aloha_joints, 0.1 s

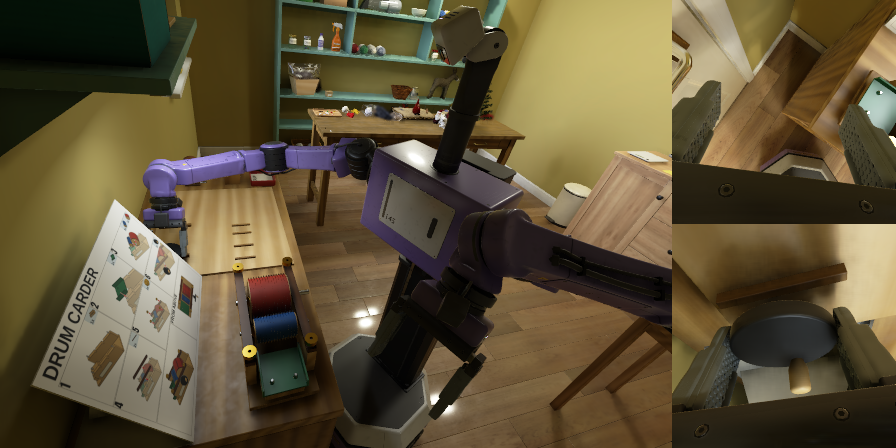R joints 62 60 123 64 72 94 87, 605 -422 48, 21 42 -88, -89 45 0, 74. L joints 152 66 54 121 69 94 23, 490 269 295, 50 1 -87, 3 -100 0, 94. Torso joints 764. Base. Camera 754 355 698, -58 -57 -58, -76 64 13
[2.648, 1.147, 0.946, 2.107, 1.202, 1.648, 0.409, 1.00, 1.078, 1.040, 2.145, 1.119, 1.248, 1.637, 1.512, 0.79, 0.764, 0.000, 0.000, 0.000]

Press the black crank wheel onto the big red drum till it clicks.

[2.648, 1.148, 0.947, 2.107, 1.202, 1.648, 0.409, 1.00, 1.128, 1.054, 2.136, 1.137, 1.233, 1.689, 1.517, 0.67, 0.764, 0.000, 0.000, 0.000]
